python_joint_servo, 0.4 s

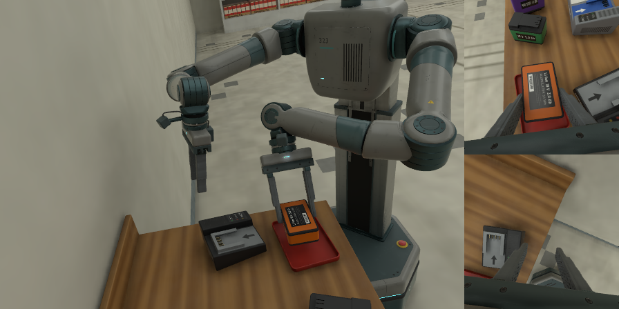R joints 82 26 -72 88 71 -103 -93, 707 -156 156, 15 -8 -99, -50 -87 -1, 62. L joints 74 19 -82 106 -130 116 123, 631 109 88, 37 37 -85, 70 -71 0, 75. Torso joints 733. Camera 1195 489 684, -61 -61 -50, -63 76 -16
right.servo_j([1.426, 0.458, -1.263, 1.530, 1.246, -1.790, -1.623])
right.gripper.move(0.062)
left.servo_j([1.297, 0.327, -1.433, 1.853, -2.271, 2.018, 2.142])
left.gripper.move(0.075)
torso.move(0.733)

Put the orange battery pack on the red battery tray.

right.servo_j([1.425, 0.459, -1.264, 1.531, 1.246, -1.789, -1.623])
left.servo_j([1.344, 0.309, -1.493, 1.837, -2.185, 2.024, 2.294])
left.gripper.move(0.064)
